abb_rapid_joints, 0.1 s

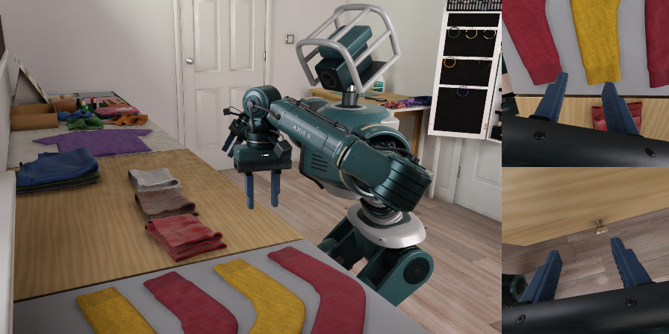R joints 123 128 -101 128 83 -83 -10, 286 -502 858, 51 0 -86, 16 -98 9, 58. L joints 116 70 -86 113 110 -113 -42, 360 327 980, -1 2 -100, 100 0 -1, 41. Torso joints 241. Base. Camera 584 1188 1337, -21 -93 -30, -98 22 1
T_ROB_R: MoveAbsJ [122.6,128.2,-101.3,128.1,83.1,-82.9,-10.1], vmax, fine, tool0;
T_ROB_R: g_MoveTo 58.2;
T_ROB_L: MoveAbsJ [115.7,70.1,-86.4,113.3,109.8,-113.0,-42.5], vmax, fine, tool0;
T_ROB_L: g_MoveTo 41.0;
Set_torso [241.1];
Set_base [0.0,0.0,0.0];

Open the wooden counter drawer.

T_ROB_R: MoveAbsJ [123.6,133.8,-104.6,127.0,81.4,-77.7,-18.2], vmax, fine, tool0;
T_ROB_L: MoveAbsJ [115.8,70.0,-86.4,113.2,109.8,-113.1,-42.5], vmax, fine, tool0;
Set_base [0.0,-0.1,0.0];
